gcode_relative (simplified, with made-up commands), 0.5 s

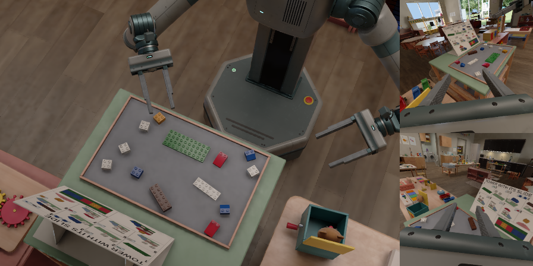R 631 -189 1079, 73 61 -32, 63 -77 -4, 55. L 499 309 982, 64 -68 -36, -73 -68 0, 92. Base. Camera 1205 196 2365, -39 -17 -91, -43 90 1

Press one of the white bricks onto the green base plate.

T1 G91 G1 X58.2 Y-55.7 Z-90.6 A-4.8 B5.2 C-7.4 S45.8
T2 G91 G1 X42.2 Y-83.1 Z-63.8 A7.3 B7.2 C6.7 S45.5
